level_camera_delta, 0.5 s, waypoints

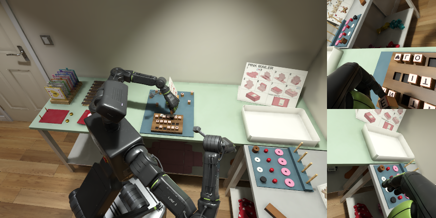R 244 816 493, 0 100 0, 78 0 62, 96, tips 15 -12 123, 21 106 124, 4 106 125, -13 107 122, -28 104 102. L 40 1001 955, 8 99 12, -68 -3 74, 7, tips 15 -31 124, 16 -61 125, 7 -44 64, -9 -41 57, -21 -40 52. Base. Camera 1107, -2 72 70, 100 2 0

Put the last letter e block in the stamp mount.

R500501499 L436504491501576508493t502487496i502511496m500500499r499498499l500499499 B500500500
